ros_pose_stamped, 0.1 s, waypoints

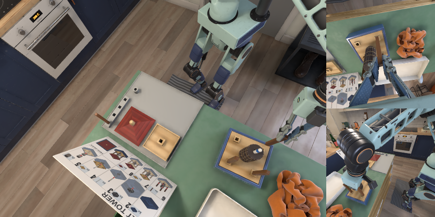R 347 578 247, 35 15 -93, -41 91 0, 12. Base. Camera 679 473 879, -13 -35 -93, -78 62 -13
pose: {position: {x: 0.3466, y: 0.5784, z: 0.2469}, orientation: {x: -0.209, y: 0.959, z: 0.039, w: 0.189}}
gripper: {position: 0.0119}
base: {forward: 0.0000, left: 0.0000, turn_left: 0.000}

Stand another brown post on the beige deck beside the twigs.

pose: {position: {x: 0.3614, y: 0.5947, z: 0.2273}, orientation: {x: -0.209, y: 0.959, z: 0.042, w: 0.188}}
gripper: {position: 0.0001}
base: {forward: 0.0000, left: 0.0002, turn_left: 0.000}
